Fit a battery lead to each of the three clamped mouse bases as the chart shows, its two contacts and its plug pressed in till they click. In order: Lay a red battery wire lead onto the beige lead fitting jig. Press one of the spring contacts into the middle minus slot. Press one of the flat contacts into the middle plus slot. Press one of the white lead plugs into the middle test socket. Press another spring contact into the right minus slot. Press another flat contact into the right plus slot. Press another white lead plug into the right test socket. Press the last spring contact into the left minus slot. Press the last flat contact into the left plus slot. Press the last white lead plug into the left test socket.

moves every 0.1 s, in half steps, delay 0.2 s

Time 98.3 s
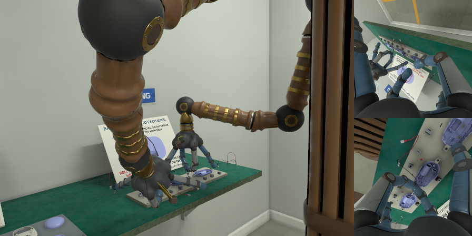C508 R509597541502600499455502589000t500492663i624500673m501508664r376500673e609541519 L483590475517561577491579440012t500516663i646500658m500484663r354500658e485479343

R495498507498430502500r502500501 L506500475512514502500e515504492
R495500509498412502500i499500501r501500501 L503498480510512501500e508504497
R495500509498408502500 L501498492e502502500
R495502509498408502500 Le498502502
R495502509498408502500
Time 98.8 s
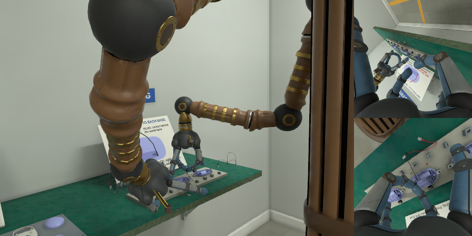C508 R507598542502600498410503544000t500492663i622500674m501508663r378500674e607540521 L483589471523555580485584447012t500516663i646500658m500484663r354500658e488480341

R495502509496410501500
R495504509496410501500
R497510510498410502500
R495512507497412504500
R497516506498436502500
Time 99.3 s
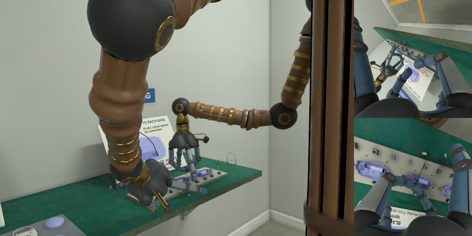C508 R505599545503600497409502458000t500492663i622500674m501508663r378500675e605539525 L483590471523555580485583447012t500516663i646500658m500484663r354500658e488480341

R500518502498468502500
R502514500
hold
R504498501502500500500t500503497m501496497r499500499
R504498501t500503498i504500498m501497498r496500498
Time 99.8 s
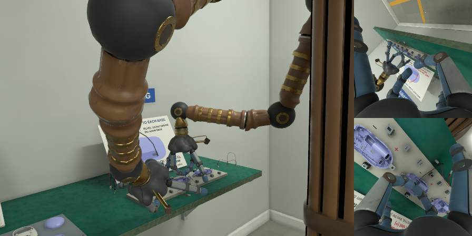C508 R504603546504600496427500432000t500492663i622500674m501508663r378500675e604538527 L483590471523555580485583447012t500516663i646500658m500484663r354500658e488480341

Ri506500496r494500496
Ri507500496r494500496
Ri506500497r495500497
R502498498
R504498499500502500500
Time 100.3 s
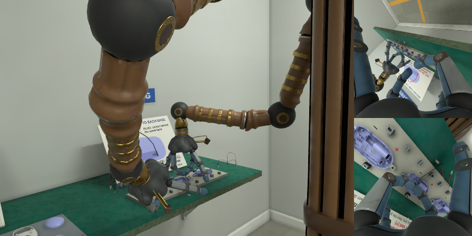C508 R504603546504600497427500432000t500492663i629500670m501508664r372500671e604538527 L483590471523555580485583447012t500516663i646500658m500484663r354500658e488480341

Ri502500498r499500499
R502500498
hold
R502500500i499500500
R502502500
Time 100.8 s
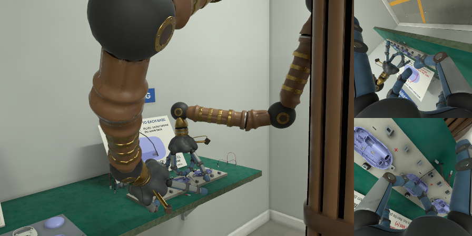C508 R504603545504600497426501432000t500492663i632500668m501508664r369500669e604538527 L483590471523555580485583447012t500516663i646500658m500484663r354500658e488480341

R502504500
hold
R502502500
hold
hold
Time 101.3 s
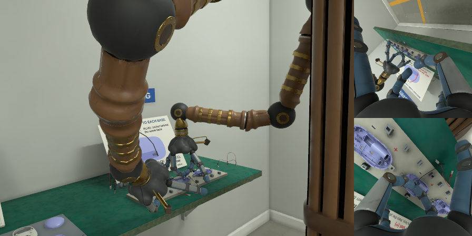C508 R504604546504600497426501432000t500492663i630500669m501508664r369500669e604538527 L483590471523555580485583447012t500516663i646500658m500484663r354500658e488480341

R502500500
R500500500
R500502500
R500506500t500502498i501500500m499496497
R502506500
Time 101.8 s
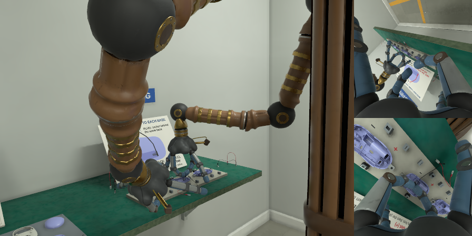C508 R504605546504600497426501432000t500493663i630500669m501508664r369500669e603538527 L483590471523555580485583447012t500516663i646500658m500484663r354500658e488480341

R502506500
Ri499500501m499496497
Rt500503498i498500501m499495497r502500501
Ri496500502r504500502
Rt500504497i495500503m499494496r505500503
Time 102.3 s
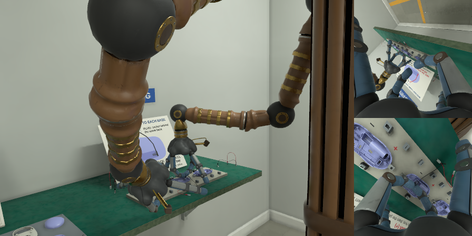C508 R504606546504600497426501432000t500492663i629500670m501508663r371500670e603538527 L483590471523555580485583447012t500516663i646500658m500484663r354500658e488480341

R502498500i494500503r505500503
Ri494500503r505500503
Rr504500502
hold
Ri499500501r502500501
Rt500502498i503500499m499497497r497500498
Rt500497499i513500493m499502499r487500493
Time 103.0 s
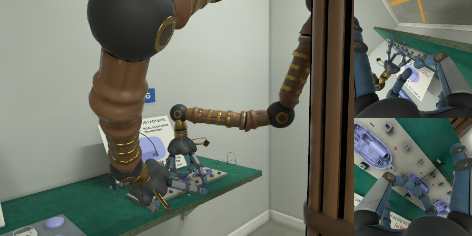C508 R504606546504600497426501432000t500492663i622500674m501508663r378500674e603538527 L483590471523555580485583447012t500516663i646500658m500484663r354500658e488480341

Rt500493500i516500489m499507500r484500490
Rt500493500i516500489m500508500r481500487
Ri513500490m500507501r487500490
hold
Rr497500497
hold
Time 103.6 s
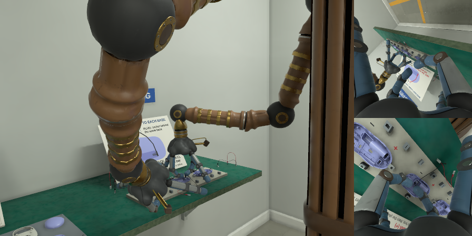C508 R503606546504600497426501432011t500485663i644500660m500515663r356500659e603538527 L483590471523555580485583447012t500516663i646500658m500484663r354500658e488480341

Ri501500499
Rr497500497
R507500497502500502500
R511500494503500505500i502500498
R513500492503500505500
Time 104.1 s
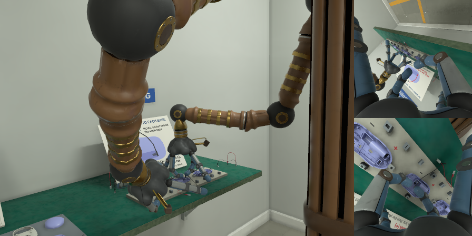C508 R504606546504600497426500432012t500485663i644500659m500516663r357500660e604538527 L483590471523555580485583447012t500516663i646500658m500484663r354500658e488480341

R511500494505500505500
R507498495
R507500497
hold
hold
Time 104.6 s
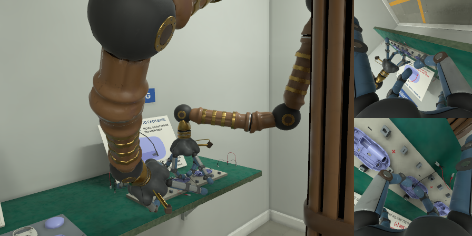C508 R506606544500600500426500432012t500485663i644500659m500516663r357500660e608540523 L483589471523555580485583447012t500516663i646500658m500484663r354500658e488480341

R502498500t500502500i502500498m500498500r497500497
Rt500505500m500495500
hold
Rt500505500m500495500r497500497
Rt500505500m500495500
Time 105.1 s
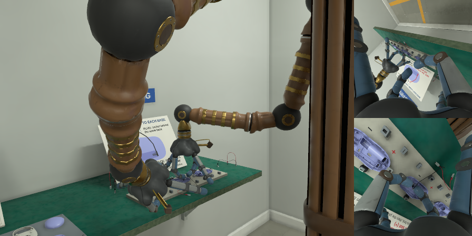C508 R506606544500600500426500432006t500488663i644500660m500513663r357500660e608540524 L483590471523555580485583447012t500516663i646500658m500484663r354500658e488480341

Rt500505500m500499500
Rt500502498i502500498m500496497r497500497
Rt500503497i498500502m500493495r501500501
Ri494500505r504500504
Ri493500506r506500505
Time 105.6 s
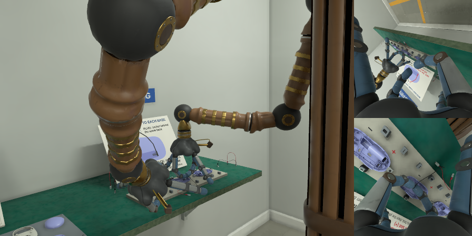C508 R506606544500600500426500432000t500492663i643500660m500511664r358500661e608540524 L483590471523555580485583447012t500516663i646500658m500484663r354500658e488480341

Ri493500505r506500505
Rr506500504
Ri497500502r504500503
Ri494500504r503500502
R502500500i494500504r504500502
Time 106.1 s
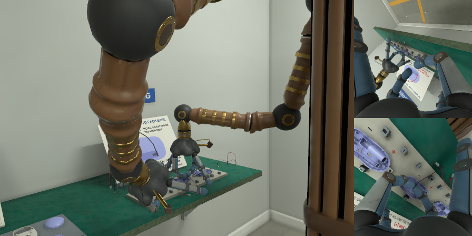C508 R506606544500600500426500432000t500492663i633500668m500510663r367500668e608540524 L483590471523555580485583447012t500516663i646500658m500484663r354500658e488480341

R502502500r501500501
R502504500i497500502r502500501
R504506501i498500501r503500502
R504508501r500500499
hold
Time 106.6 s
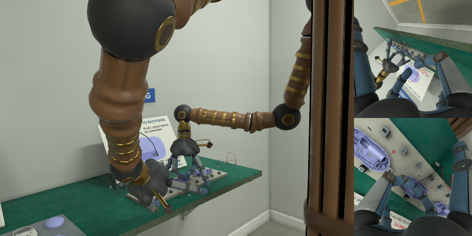C508 R505606544500600500426500432000t500492662i627500672m500509663r370500671e608540524 L483590471523555580485583447012t500516663i646500658m500484663r354500658e488480341

R502506498i498500501
hold
hold
Ri498500501
hold
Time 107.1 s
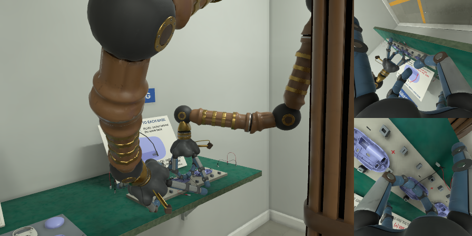C508 R505607544500600500426500432000t500492662i625500673m500509663r374500673e608540524 L483590471523555580485583447012t500516663i646500658m500484663r354500658e488480341

hold
R502498500i498500501
hold
hold
hold
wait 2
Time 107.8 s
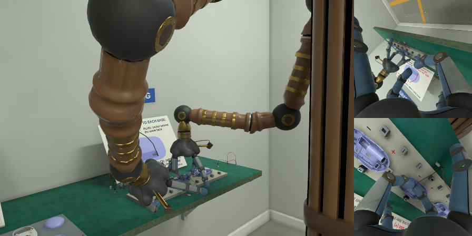C508 R505607544500600500426500432000t500492663i622500674m500509663r374500673e608540524 L483590471523555580485583447012t500516663i646500658m500484663r354500658e488480341

R502498500
hold
Ri499500500r497500498
Rt500501498i504500497m500497497
Rt500497499i516500490m500502499r488500492
Rt500493500i519500487m500506500r481500485
Rt500493501i516500489m500506501r481500486
Ri512500491
Rr492500493
hold
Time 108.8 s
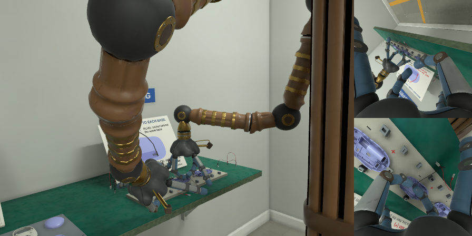C508 R505607544500600500426500432010t500485663i640500662m500514663r359500662e608540524 L483590471523555580485583447012t500516663i646500658m500484663r354500658e488480341

R504496501
R504494501
R504492499t500501500
R502492498
hold
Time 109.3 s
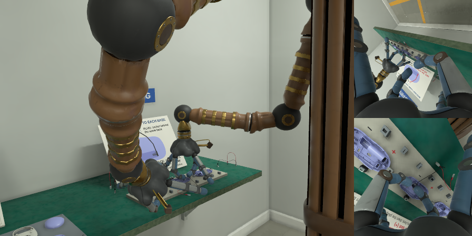C508 R506606545500600500426500432012t500484663i646500657m500516663r354500658e608540524 L483590471523555580485583447012t500516663i646500658m500484663r354500658e488480341

R502498500
hold
Rt500503500m500497500
Rt500505500m500494500
Rt500505500
Rt500505499m500494499
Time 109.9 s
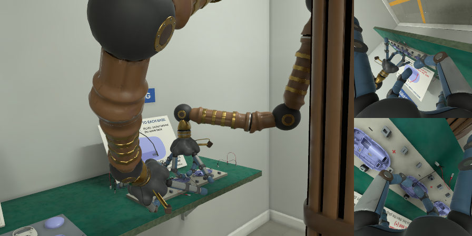C508 R505605544500600500426500432007t500487663i646500657m500513664r354500658e608540524 L483590471523555580485583447012t500516663i646500658m500484663r354500658e488480341

Rt500505500m500495499
Rt500502498m500496497r501500500
Rt500503497i497500503m500494495r504500504
Rt500503497i494500505m500493495r508500506
Ri493500506r508500506
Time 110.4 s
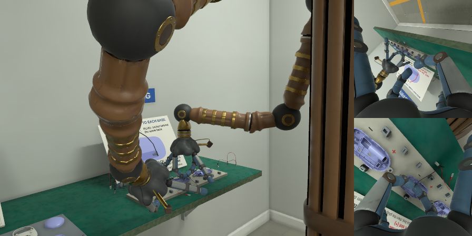C508 R505605544500600500426500432000t500492662i646500658m500508663r356500659e608540524 L483590471523555580485583447012t500516663i646500658m500484663r354500658e488480341

Rt500504497i493500506m500492495r508500506
Rt500505497i492500506r508500506
Rt500505496i493500505m500491493r508500505
R504498503t500506496i494500504m500490493r508500505
Ri493500505r508500505
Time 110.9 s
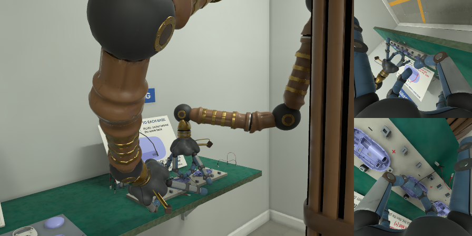C508 R505605544500600500426500432000t500492663i634500667m500508663r368500668e608540524 L483590471523555580485583447012t500516663i646500658m500484663r354500658e488480341

Ri492500505r508500505
Rr509500505
hold
Ri497500502r505500502
Ri496500502r504500502
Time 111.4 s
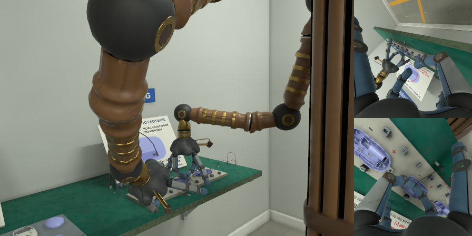C508 R505605544500600500426500432000t500493663i625500673m500508664r380500675e608540524 L483590471523555580485583447012t500516663i646500658m500484663r354500658e488480341

R502502502
R502504502i499500500
R502506502i498500500
R502508502
R502510500i496500502
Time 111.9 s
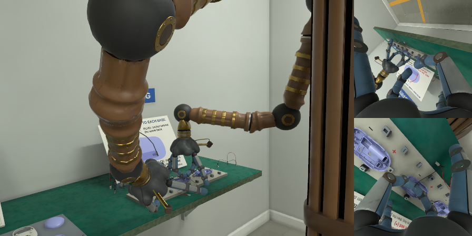C508 R505606545500600500426500432000t500492663i621500675m501508663r384500677e607540524 L483590471523555580485583447012t500516663i646500658m500484663r354500658e488480341

R502510500i496500502
hold
L502498500
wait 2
R504508501
R504504501
R504500501
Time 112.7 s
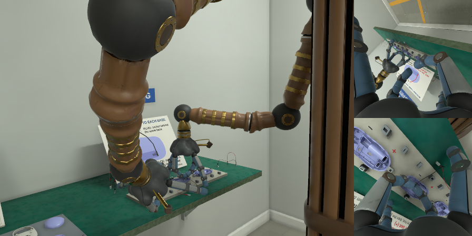C508 R505606545500600500426500432000t500492663i616500677m501508663r384500677e607540524 L483590471523555580485583447012t500516663i646500658m500484663r354500658e488480341

R504496501
R504494501
hold
R502494502
hold
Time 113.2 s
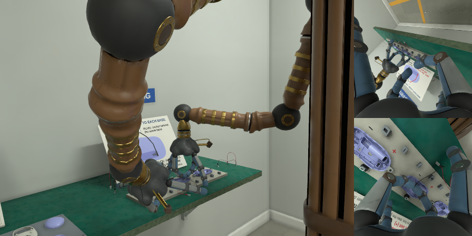C508 R505606545500600500426500432000t500493663i616500677m501508664r384500677e607540524 L483589471523555580485583447012t500516663i646500658m500484663r354500658e488480341

hold
Rm499489492
R502498500
hold
Rt500506495
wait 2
Rt500503496i505500497m499493493r495500497
Rt500497498i517500491m499500496r483500491
Rt500492500i524500485m499507499r479500488
